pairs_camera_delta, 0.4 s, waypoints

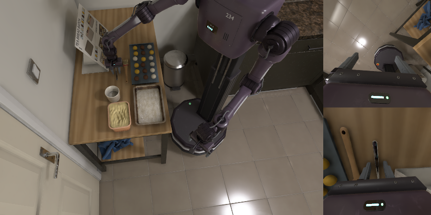R -323 -254 1517, 0 48 87, -99 13 -8, 35. L 198 210 1131, 0 49 87, -68 -64 36, 110. Base. Camera 2014, 1 -49 -87

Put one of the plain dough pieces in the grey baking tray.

R: position x=+1 y=-12 z=-22 rotation rx=-0.2 ry=+0.3 rz=+0.2 | L: position x=+0 y=+0 z=+0 rotation rx=+0.0 ry=-0.1 rz=+0.0 | base forward=+0 left=+0 turn_left=+0.0
